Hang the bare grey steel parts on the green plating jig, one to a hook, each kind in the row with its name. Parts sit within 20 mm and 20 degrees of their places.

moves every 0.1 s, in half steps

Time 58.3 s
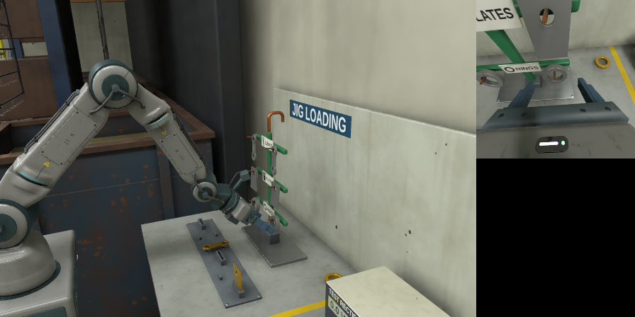C518 R508632499571565526535500406104e424520458

R424448473497500508500
R420438471495500513500
R418436469495500513500
R420438471495500513500
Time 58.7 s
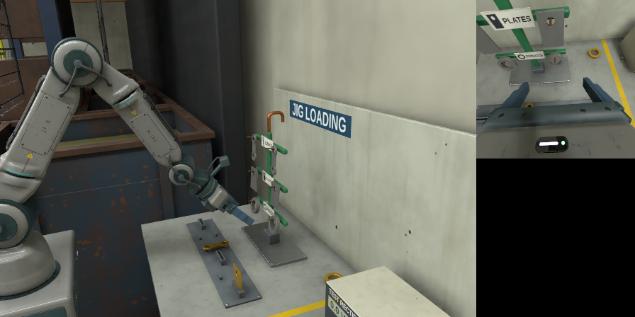C518 R492619493566571525535500406110e407507453

R424442473495500513500
R437450477497500510500
R454464485497500508500
R475480491
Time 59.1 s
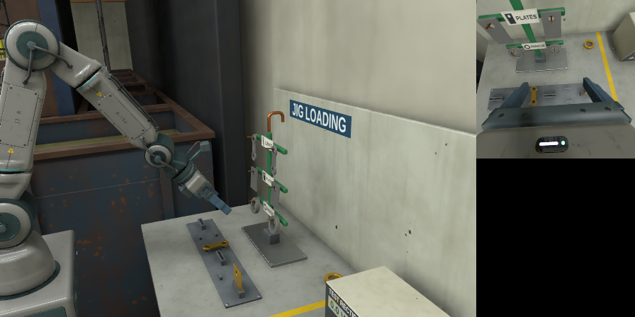C518 R478609488561576523535500406110e389499450

R490494497
hold
hold
hold
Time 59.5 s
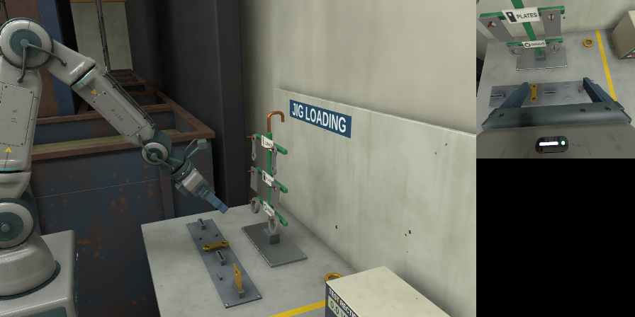C518 R477608487560576522535500406110e387498450

hold
hold
hold
hold
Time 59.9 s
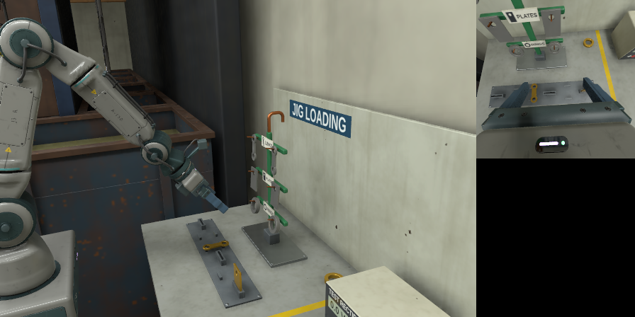C518 R477608487560576522535500406110e387498451

hold
hold
hold
hold
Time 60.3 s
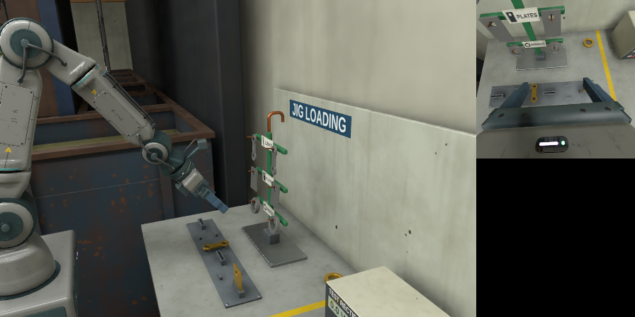C518 R477608487560576522535500406110e387498451

done
